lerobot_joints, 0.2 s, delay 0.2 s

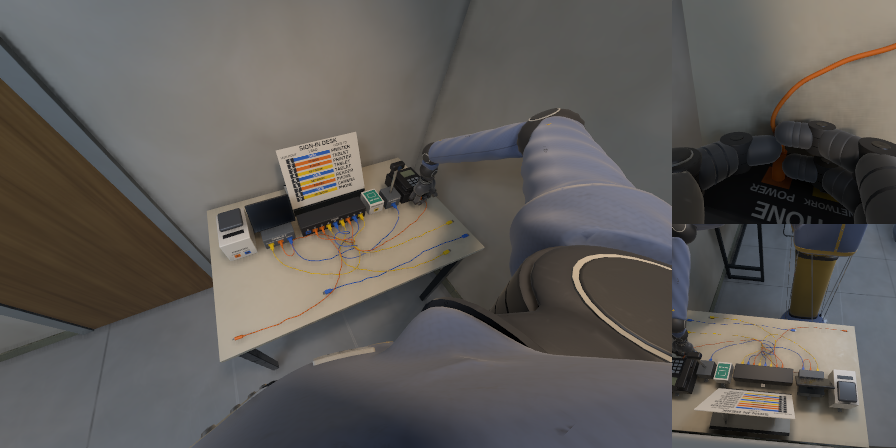R joints 77 58 -121 63 -47 -5 11, 749 -811 24, 8 -26 -96, 0 97 -26, 0, tips 0 -14 160, 15 2 160, -15 10 161. Torso joints 929. Base. Camera 126 -39 937, 57 -23 -79, -38 -92 0
{"j1.pos": 77.1, "j2.pos": 57.8, "j3.pos": -120.8, "j4.pos": 63.0, "j5.pos": -47.1, "j6.pos": -4.9, "j7.pos": 10.9, "grip.pos": 0, "thumb_x.pos": 0.0, "thumb_y.pos": -13.7, "thumb_z.pos": 160.0, "index_x.pos": 15.2, "index_y.pos": 1.9, "index_z.pos": 159.8, "middle_x.pos": -15.2, "middle_y.pos": 9.7, "middle_z.pos": 160.8, "t1.pos": 929.0, "forward.pos": 0.0, "left.pos": 0.0, "turn_left.pos": 0.0}

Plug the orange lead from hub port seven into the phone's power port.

{"j1.pos": 77.1, "j2.pos": 57.8, "j3.pos": -120.8, "j4.pos": 62.9, "j5.pos": -47.1, "j6.pos": -4.9, "j7.pos": 10.8, "grip.pos": 9, "thumb_x.pos": 0.0, "thumb_y.pos": -21.3, "thumb_z.pos": 159.9, "index_x.pos": 15.2, "index_y.pos": 19.4, "index_z.pos": 160.0, "middle_x.pos": -15.2, "middle_y.pos": 19.3, "middle_z.pos": 160.2, "t1.pos": 929.0, "forward.pos": -0.1, "left.pos": 0.0, "turn_left.pos": 0.0}
